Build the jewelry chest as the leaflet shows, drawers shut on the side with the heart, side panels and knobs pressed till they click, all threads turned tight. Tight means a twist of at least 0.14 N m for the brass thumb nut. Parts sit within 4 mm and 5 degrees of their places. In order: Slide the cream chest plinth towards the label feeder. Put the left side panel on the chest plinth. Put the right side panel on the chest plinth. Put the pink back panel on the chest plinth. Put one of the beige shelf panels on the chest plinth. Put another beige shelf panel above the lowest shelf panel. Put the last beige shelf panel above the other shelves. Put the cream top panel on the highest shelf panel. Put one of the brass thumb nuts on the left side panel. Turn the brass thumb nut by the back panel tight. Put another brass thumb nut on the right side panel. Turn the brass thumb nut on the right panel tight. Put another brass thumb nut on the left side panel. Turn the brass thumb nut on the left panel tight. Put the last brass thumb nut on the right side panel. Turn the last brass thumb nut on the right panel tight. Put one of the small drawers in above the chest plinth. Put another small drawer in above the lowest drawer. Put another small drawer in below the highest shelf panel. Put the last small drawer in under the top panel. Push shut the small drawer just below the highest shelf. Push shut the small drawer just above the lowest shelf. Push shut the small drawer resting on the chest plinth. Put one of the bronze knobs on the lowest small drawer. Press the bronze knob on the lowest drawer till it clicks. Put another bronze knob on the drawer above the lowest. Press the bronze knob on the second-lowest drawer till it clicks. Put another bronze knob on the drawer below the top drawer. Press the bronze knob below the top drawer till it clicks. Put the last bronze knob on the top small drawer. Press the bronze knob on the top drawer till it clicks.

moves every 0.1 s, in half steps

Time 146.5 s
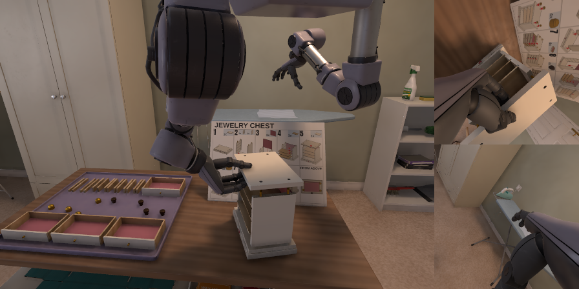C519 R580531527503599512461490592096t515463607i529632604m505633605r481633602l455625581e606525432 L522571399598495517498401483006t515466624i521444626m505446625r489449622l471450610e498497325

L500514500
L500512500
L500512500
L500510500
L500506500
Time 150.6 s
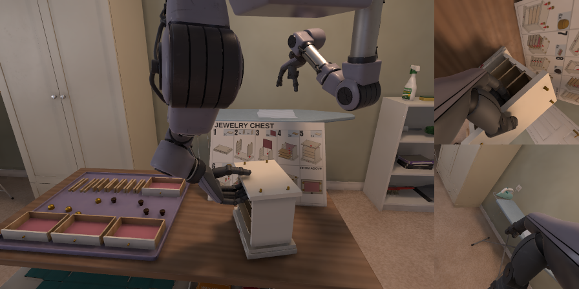C519 R580531527503599512461490592096t515488623i526603625m505607625r489540566l473537560e606525432 L521577399598496517498401484023t515473624i522433625m505438623r488436621l468433610e498500328

L462504493500502500500m500487504r499493501
L437502493503504505500m500489503r500497500
L424496498506506511500m500501500r500501500
L423486512510512519500m500506498r500503500
L431478528514516526500m500507498
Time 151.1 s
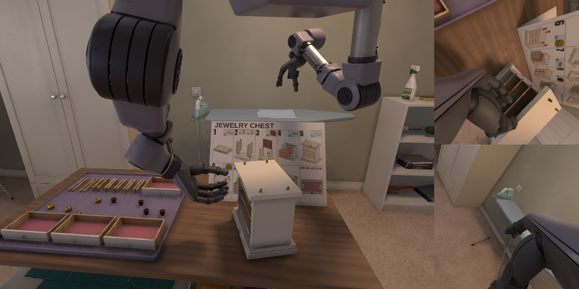C519 R580531527502599512461490592096t515488623i526603625m505607625r489540566l473537560e606525432 L504576399599505510508403478026t515473624i522433625m505431626r487433622l468432610e480498326

L439472539515518528500m500504499
L442470545514518531500
L443468551514518531500
L447466553516518530500
L450464554516518530500
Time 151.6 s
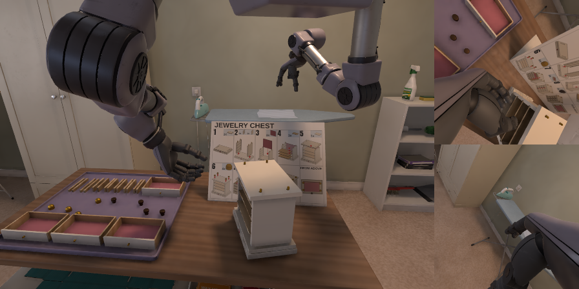C519 R580531527502599512461490592096t515488623i526603625m505607625r489540566l473537560e606525432 L488569412595532496528412462025t515473624i522433625m505434625r487433622l468432610e468498329

L454464554516518530500
L455464556516518530500
L453464557516520530500
L454464559514520531500
L458466557514518531500
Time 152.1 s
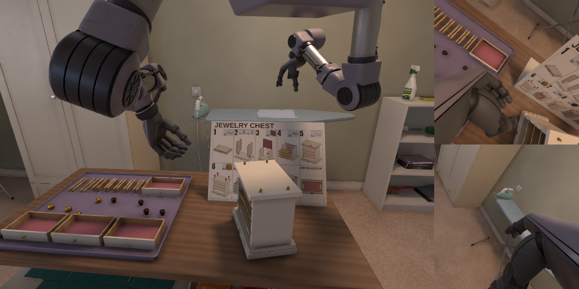C519 R580531527503599512461490592096t515488623i526604625m505607625r489540566l473537560e606525432 L476560426580558487543429444025t515473624i522433625m505434625r487433622l468432610e463502336

L459464558517518532500
L459464558517520532500
L461464558516520530500
L461464559516518530500
L461464558514518531500
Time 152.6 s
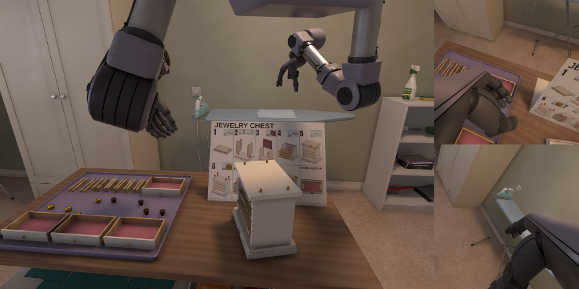C519 R580531527503599512461490592096t515488623i526604625m505607625r489540566l473537560e606525432 L464551442558580486549452427025t515473624i522433625m505434625r487433622l468432610e465512349

L462466557514518531500
L463466558516520530500
L463466558516520530500
L463466558514518531500
L465466557514518531500
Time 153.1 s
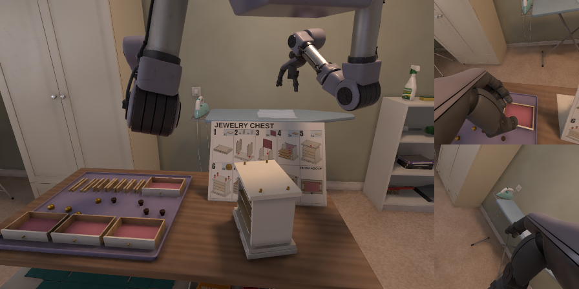C519 R580531527503599512461490592096t515488623i526604625m505607625r489540566l473537560e606525432 L453543457531595490545476414025t515473624i522433625m505434625r487433622l468432610e472521367

L465466557515520533500
L462466557515518533500
L465466557516518530500
L465468557516520530500
L467468556517520532500
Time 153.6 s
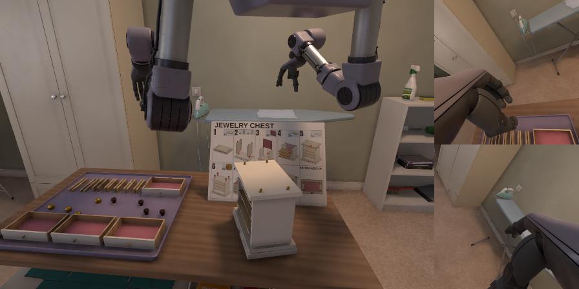C519 R580531527503599512461490592096t515488623i526604625m505607625r489540566l473537560e606525432 L442534473502600501532500405025t515473624i522433625m505434625r487433622l468432610e475524383

L470470550516518530500
L481480533510512519500
L492494511505504509500
hold
hold
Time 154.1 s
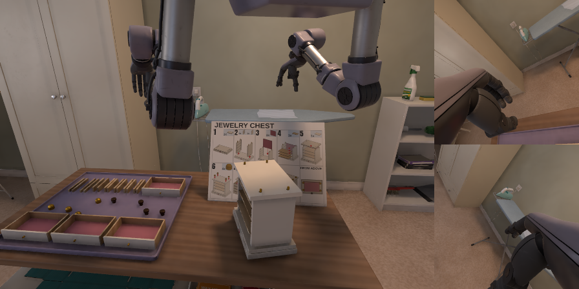C519 R580531527503599512461490592096t515488623i526604625m505607625r489540566l473537560e606525432 L438531479490599508524510404025t515473624i522433625m505434625r487433622l468432610e477525388

hold
B500501498
B501504494
B501508488
B502511482
B503515477
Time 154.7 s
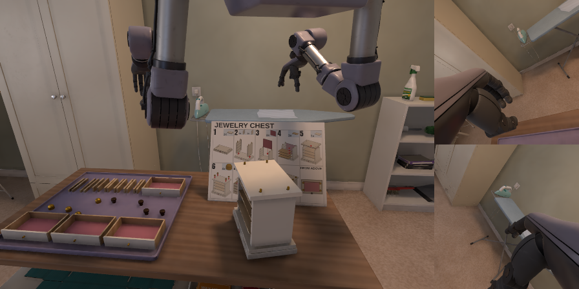C519 R582531525503599511465490593096t515488623i526604625m505607625r489540566l473537560e604525429 L438531483491599508521510403025t515473624i522433625m505434625r487433622l468432610e474525390

B504518473
B504521468
B505524463
B506528457
B506531453
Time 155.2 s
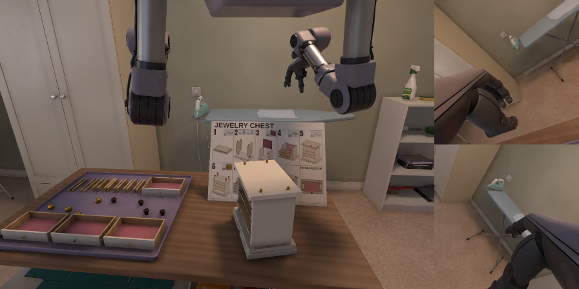C519 R586531518504599511478490597096t515488623i526604625m505607625r489540566l473537560e596525421 L438531495492599509507510401025t515473624i522433625m505434625r487433622l468432610e461525398

B507534449
L500500500 B508535445
B509538441
B510541436
B510544432
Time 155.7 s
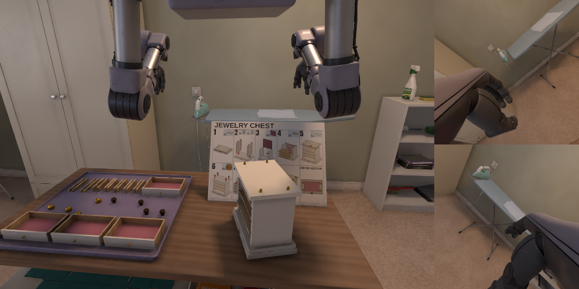C519 R590531505506599510499490600096t515488623i526604625m505607625r489540566l473537560e580525409 L441531515494599511486510401025t515473624i522433625m505434625r487433622l468432610e444525414

B511546429
B511548427
B512549425
B513550422
B513552420
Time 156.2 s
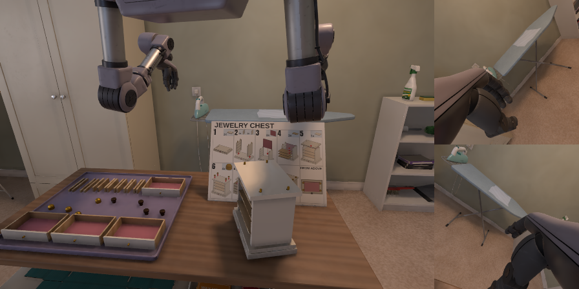C519 R592531488509599508526490596096t515488623i526604625m505607625r489540566l473537560e556525398 L451531539497599512459510409025t515473624i522433625m505434625r487433622l468432610e426525440

B513554416
B513554416
B515556412
B515557412
B515558411
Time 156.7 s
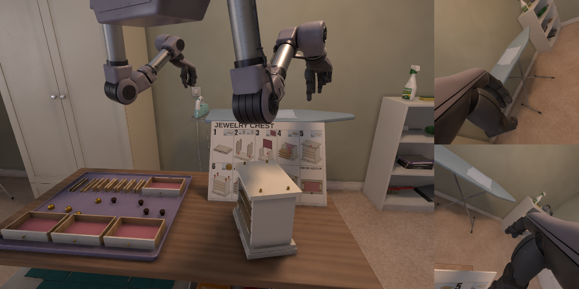C519 R588531469511599505555490583096t515488623i526604625m505607625r489540566l473537560e525525395 L470531561501599512433510427025t515473624i522433625m505434625r487433622l468432610e415525476

B514557411
B514557412
B514557412
B515557411
B515556413
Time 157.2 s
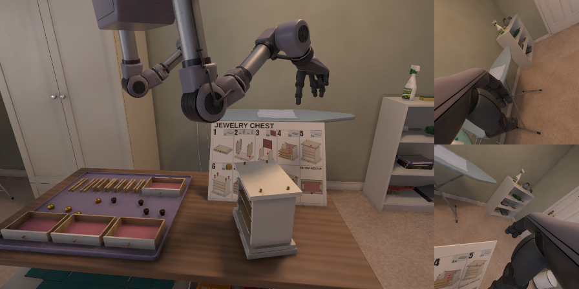C519 R579531454512599501577490563096t515488623i526604625m505607625r489540566l473537560e494525402 L492531576504599511414510449025t515473624i522433625m505434625r487433622l468432610e416525513

B515556413
B514555415
B513554417
B513553419
B512551421
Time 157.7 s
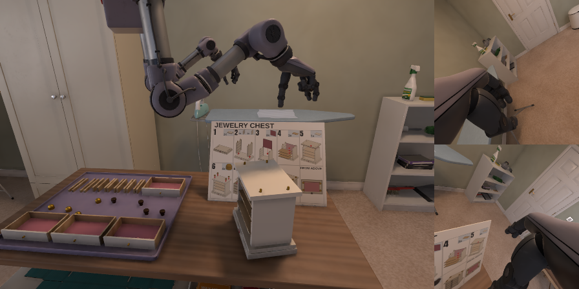C519 R563531440511599497594490534096t515488623i526604625m505607625r489540566l473537560e469525417 L523531584508599509402510481025t515473624i522433625m505434625r487433622l468432610e429525548

B512549423
B512547426
B511545430
B510543433
B509541437
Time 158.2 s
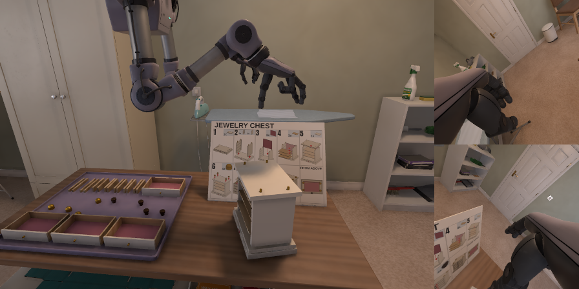C519 R548531433510599494599490508096t515488623i526604625m505607625r489540566l473537560e451525437 L548531582510599507401510507025t515473624i522433625m505434625r487433622l468432610e448525573

B509539440
B508537444
B507534448
B506531453
B506528457
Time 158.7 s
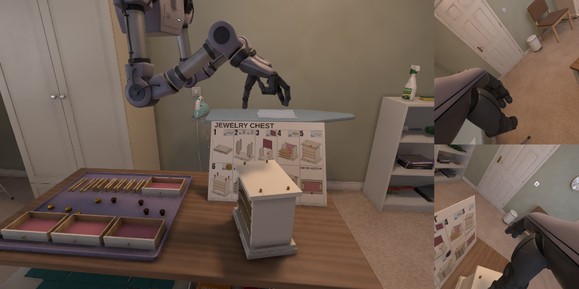C519 R537531430509599492599490489096t515488623i526604625m505607625r489540566l473537560e442525454 L565531577511599505404510526025t515473624i522433625m505434625r487433622l468432610e465525588

B506525462
B505522467
B504519471
B502515477
B502512481
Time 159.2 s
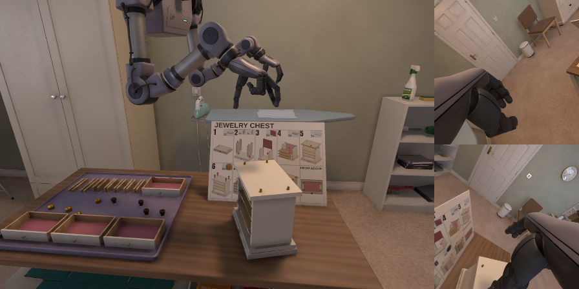C519 R531531430508599491597490479096t515488623i526604625m505607625r489540566l473537560e438525465 L574531574512599503407510536025t515473624i522433625m505434625r487433622l468432610e477525595

B501508487
B501505492
hold
L500500500
hold
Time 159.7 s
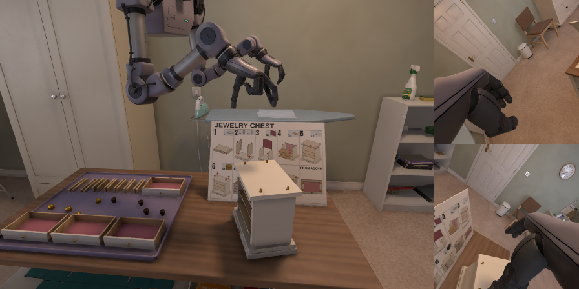C519 R529531430508599491597490476096t515488623i526604625m505607625r489540566l473537560e437525467 L576531572512599503408510538025t515473624i522433625m505434625r487433622l468432610e480525597

hold
hold
R498504501500498500500t500502501i500499500m500499500
R488524504498488508500t500511502i500496501m500496500
R477546508494476514500t500514502i499494500m500492500
R469556510495468516500t500515501i499494499m500490500
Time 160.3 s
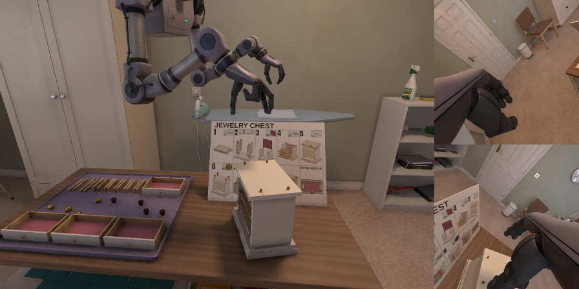C519 R526537431502599489599496488084t515500625i525597627m505601625r489540566l473537560e435525467 L576531572512599503408510538025t515473624i522433625m505434625r487433622l468432610e480525597

R463558511496466518500t500512500i499494499m500489500
R457560509496466518500t500510499i499493499m500489500
R455560513498466517500t500510500i499492500m500489500
R450560513499466514500t500511500i499490500m500490500
R447560511500466513500t499511500i499490500m500490500
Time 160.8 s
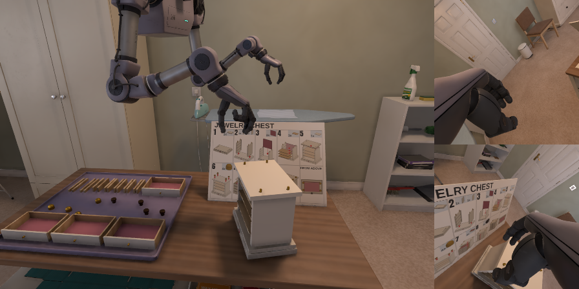C519 R513553434491599485598511519052t515517624i524584626m505584625r489540566l473537560e423523462 L576531572512599503408510538025t515473624i522433625m505434625r487433622l468432610e480525597

R440562512502466512500t500508500i499489500m500489500
R436560512502466512500t500502500i499489500m500489500
R434560513502466512500t500502500i500495500m500495500
R428560514504466512500i500495500m500496500
R423558514507466510500t500506499i500496499m500497499r500500499l500500499
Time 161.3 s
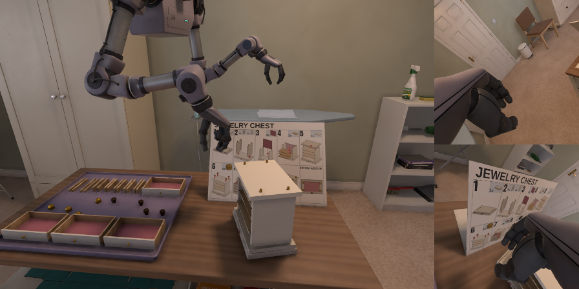C519 R498568437486598484587520546035t515522624i523572626m505573625r489540566l473537560e409517457 L576531572512599503408510538025t515473624i522433625m505434625r487433622l468432610e480525597

R414560512507464510500t500499500i500498500m500499500l500501500
R411556512508466507500t500503500i500498500m500499500l500501500
R410554514507466505500t500498500i500501500l500500501
R407550513509468504500r500500501
R407546513509470504500i500501500
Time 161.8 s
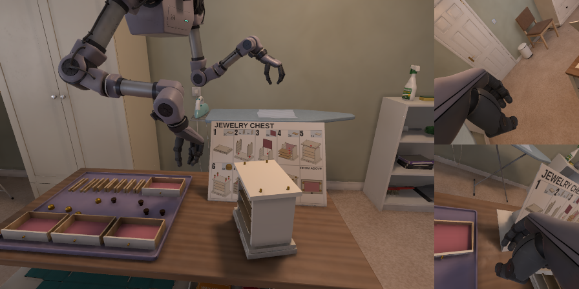C519 R471584441485598486564521574032t515523624i523570625m505570625r489540566l473538560e394508451 L576531572512599503408510538025t515473624i522433625m505434625r487433622l468432610e480525597

R401544510511472503500
R403540509510474502500
R400536508510474502500
R398534509512474501500
R400532508511478499500
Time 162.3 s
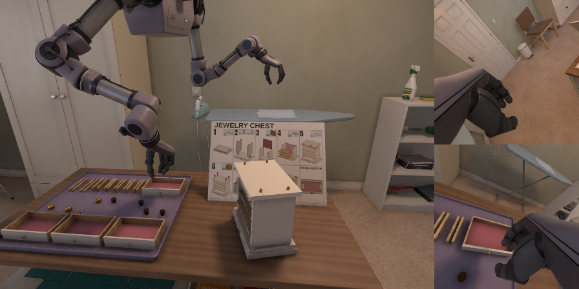C519 R448593444486599491546515588033t515523624i523571625m505570625r489540566l473538560e383496446 L576531572512599503408510538025t515473624i522433625m505434625r487433622l468432610e480525597

R396530506510478497500
R394526505510480497500
R394520502510480497500
R394508498509482495500
R397498490508482494500
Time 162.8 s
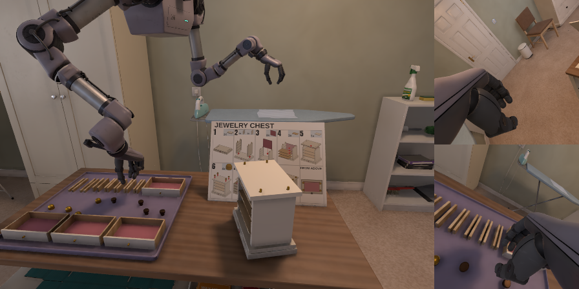C519 R418599445492600497528505596033t515523624i523571625m505570625r489540566l473538560e376485441 L576531572512599503408510538025t515473624i522433625m505434625r487433622l468432610e480525597

R393494483506482494500
R397498482505484493500
R404518486503484494500
R419540489502484492500
R451556497502488495500
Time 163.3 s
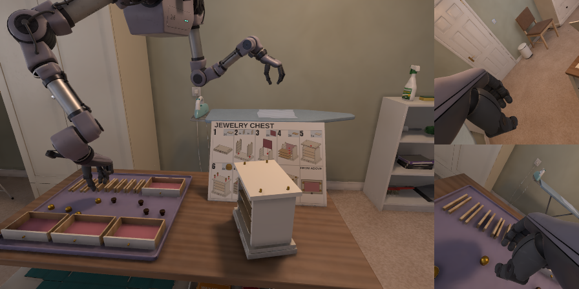C519 R393603441499600500514500599033t515523624i523571625m505570625r489540566l473538560e374479438 L576531572512599503408510538025t515473624i522433625m505434625r487433622l468432610e480525597

R477556499500492496500
R494536501
hold
hold
hold
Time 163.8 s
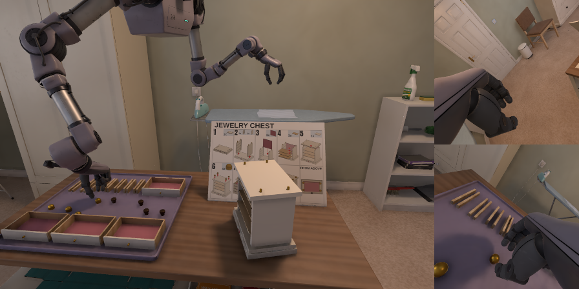C519 R392610441500600500512500599033t515523624i523571625m505570625r489540566l473538560e376487444 L576531572512599503408510538025t515473624i522433625m505434625r487433622l468432610e480525597

R501516502
R497530504
R498536505
R499532503
R502526499
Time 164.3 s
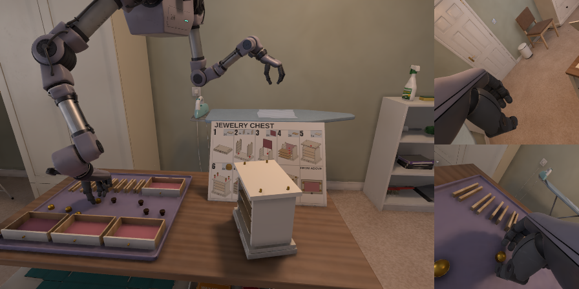C519 R391616442501600500512500599033t515523624i523571625m505570625r489540566l473538560e380494447 L576531572512599503408510538025t515473624i522433625m505434625r487433622l468432610e480525597

R500518500
hold
R500502500
Rt500503500i500499500m500499500r500500499l500500499
Rt500507499i500497499m500497499r500500497l500500498
Rt501510498i500495499m500495499l500500497
Rt501510498i500494499r500500497
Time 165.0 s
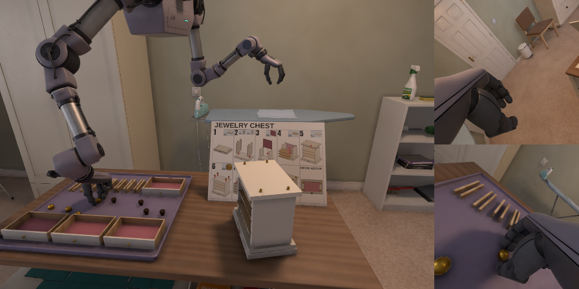C519 R392618442500600500512500599025t515528623i522568624m505567624r489540564l473538558e382497448 L576531572512599503408510538025t515473624i522433625m505434625r487433622l468432610e480525597

R501498502t501507499i500496500m500497500r500500497l500500498
R502480499t500505500i500496500m500497500r500500497l500500498
R505460497t500504500i500497500r500500497l500500498
R527442495501498502500i500497500m500497500r500500497l500500498
R553434492t500503499i500497499m500497499l500500498
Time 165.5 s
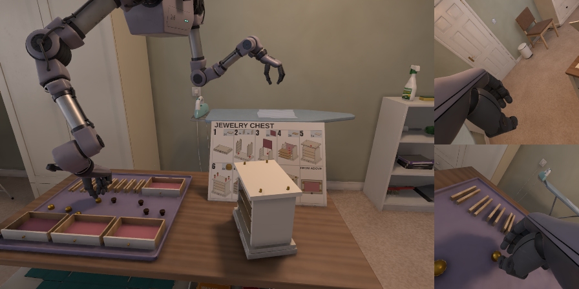C519 R394611442499600500511500599011t516536622i522562624m505563624r489540559l473538555e377489445 L576531572512599503408510538025t515473624i522433625m505434625r487433622l468432610e480525597

R577434491500498500500t499494502i500502501m500501501r500500507l500500505
R587440489t499497502i500499501m500499501
R595446487501498497500t499498502m500498501r500500506
R566464492t500503501i500496501m500496501l500500501
R528484497500498500500t500504500i500495500m500496500
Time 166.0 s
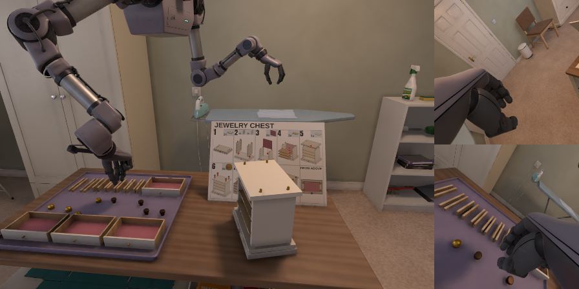C519 R414597439500600500509500600012t515534624i522561625m505560625r489540566l473538560e378479433 L576531572512599503408510538025t515473624i522433625m505434625r487433622l468432610e480525597

Rt500505500i499494500m500495500
Rt500505500i499493500m500495500
Rt500504500i499494500m500495500
R487504500t500495500i501505499m500505500
R464512501t500490500i501509499m500510500
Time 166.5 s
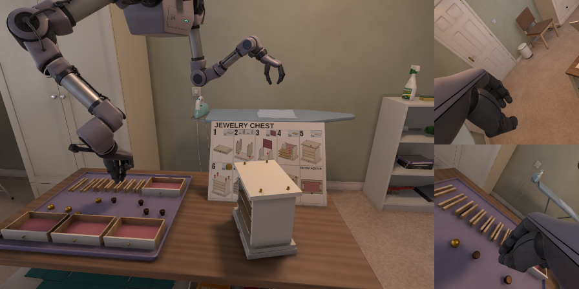C519 R414596439500600500509500600000t515539625i521553626m505554625r489540566l473538559e378479433 L576531572512599503408510538025t515473624i522433625m505434625r487433622l468432610e480525597

R440520503500502500500t500487500i501513501m500513500
R427524508t500488500i501513500m500511500
R424530511500502500500m500507500
R427534516500502500500
R445538516500502500500
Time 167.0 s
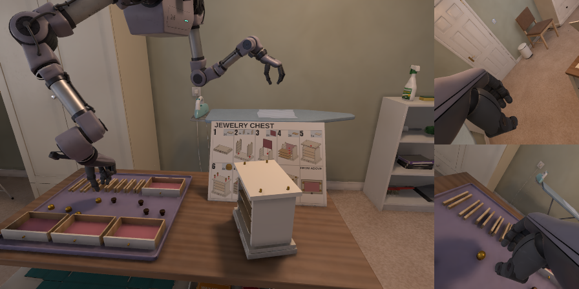C519 R396603441500600500511500599031t515524624i523570625m505570625r489540566l473538559e375481439 L576531572512599503408510538025t515473624i522433625m505434625r487433622l468432610e480525597

R467542511
R485536506
R496516502500500500500
hold
hold
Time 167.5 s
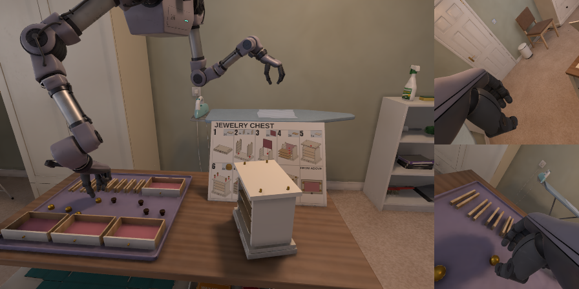C519 R392610443500600500511500599032t515523624i523570625m505570625r489540566l473538559e376487444 L576531572512599503408510538025t515473624i522433625m505434625r487433622l468432610e480525597

hold
R500516500
R497530499
R501536502
R501530502
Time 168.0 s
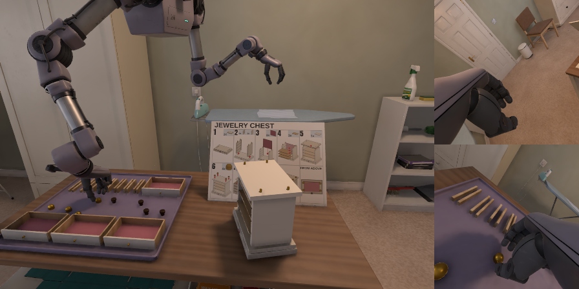C519 R391615443500600500511500599032t515523624i523570625m505570625r489540566l473538559e379493447 L576531572512599503408510538025t515473624i522433625m505434625r487433622l468432610e480525597

R500524500
R500518500
R500510500
hold
hold
Rt500502500i500499500m500498500
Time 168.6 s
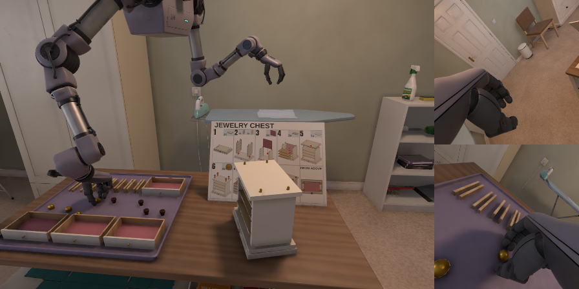C519 R391618443500600500511500599031t515524624i523570625m505570625r489540566l473538559e382496449 L576531572512599503408510538025t515473624i522433625m505434625r487433622l468432610e480525597

Rt500506500i500496500m500495500
hold
Ri500496500m500495500
Rt500506500i500496500m500495500
Ri500496500m500495500
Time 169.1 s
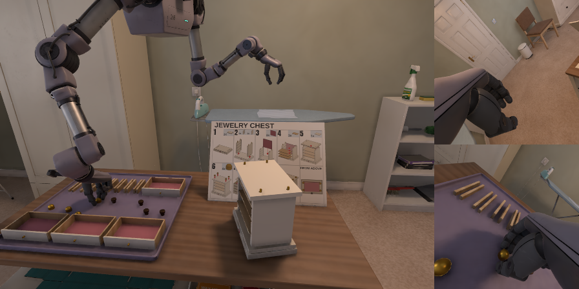C519 R391618442500600499511501599022t514526625i522565625m505563625r489540566l473538559e381496449 L576531572512599503408510538025t515473624i522433625m505434625r487433622l468432610e480525597

Rt500507499i500496500m500495500
Rt501509499i500496500m500495500
Ri500496500m500495500
Rt501509499i500496500m500495500
Rt500510499i500495500m500499500
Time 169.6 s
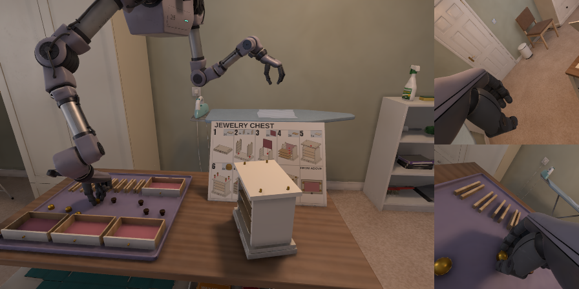C519 R391618442500600499511501599015t515528626i521559625m505556626r489540566l473538559e381496448 L576531572512599503408510538025t515473624i522433625m505434625r487433622l468432610e480525597

Rt500505499i500495500
Rt501510497i500499499m500497498
Rt501514496i500498498m500494497r500500498l500500498
Rt502519495i500496498m500493497r500500497
Rr500500497l500500497
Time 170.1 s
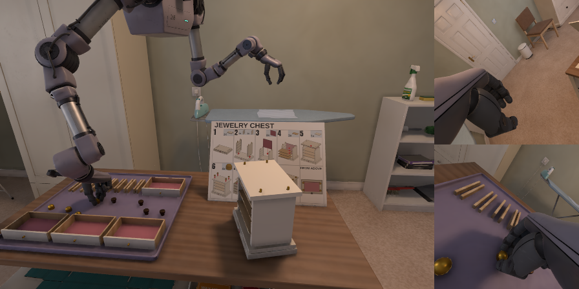C519 R391618442500600499511501599013t515529625i521558625m505555625r489540564l473538558e381496448 L576531572512599503408510538025t515473624i522433625m505434625r487433622l468432610e480525597

Rm500495498r500500497
Ri500494498r500500497l500500498
Rr500500497l500500498
hold
Rr500501497l500500498
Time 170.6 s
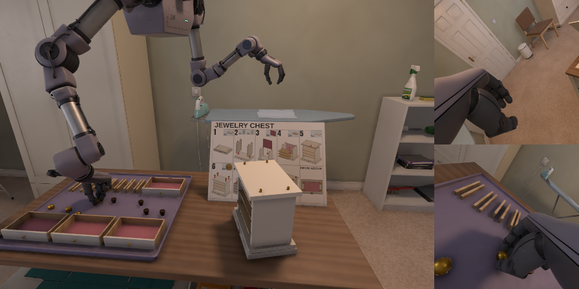C519 R391618442500600499511501599012t515529625i521558625m505555625r489540560l473538555e381496448 L576531572512599503408510538025t515473624i522433625m505434625r487433622l468432610e480525597

R503500505
R503482505r500501497l500501498
R507460501t501513496i500495498m500496498r500501498l500501498
R526440493t501511497m500497499
R554434491500498500500t501510497r500501499l500501499
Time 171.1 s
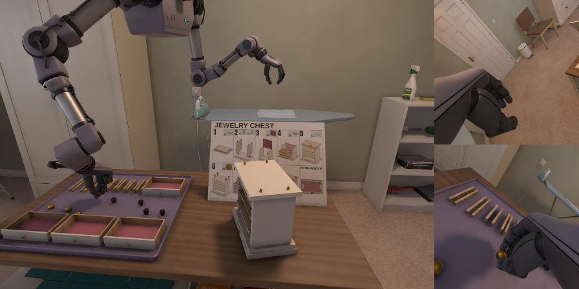C519 R395609442500600500511501599011t515531625i522560625m505555625r488542556l473538552e377489445 L576531572512599503408510538025t515473624i522433625m505434625r487433622l468432610e480525597

R577434491t501511497i499493498m500496498
R587438489502498499500t501512497i499492498m500495498r500501500l500501499
R594444488502498499500t501514496m500494497l500501499
R598448488
R600452487502498499500i499492497m500495498
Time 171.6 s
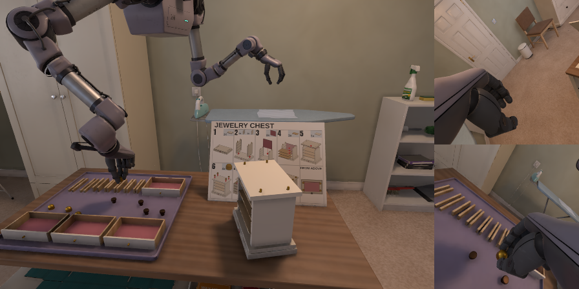C519 R419593439499600500509500600011t515531625i522560626m505555625r488543556l472540551e378479432 L576531572512599503408510538025t515473624i522433625m505434625r487433622l468432610e480525597

R599454485
R599458485500498500500t501512497m500496498
R599458485t501510498i499493498m500497499
R602460486499498498500
R603460485499496498500
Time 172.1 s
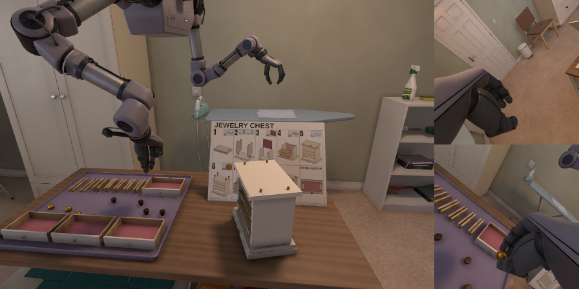C519 R446582435500600500507500600012t514531625i522559626m505555626r488543556l472540551e387481424 L576531572512599503408510538025t515473624i522433625m505434625r487433622l468432610e480525597

R604462487l500500501
R602464486502498499500
R603464485
R603466485500498500500
R606466486
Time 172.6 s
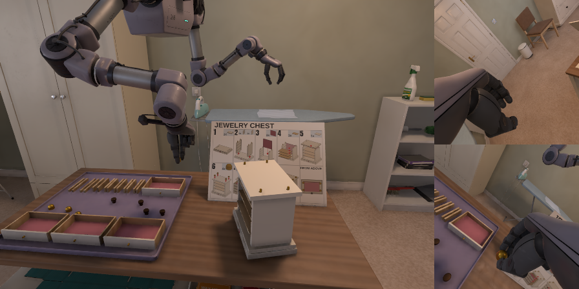C519 R470573431500600500505500600012t514531625i522559626m505555626r488543556l472540551e401495426 L576531572512599503408510538025t515473624i522433625m505434625r487433622l468432610e480525596

R606468486500498500500
R603470485500498500500m500496498
R604470487500498500500
R604472487498498501500t501512497
R608474485498496501500t501511497
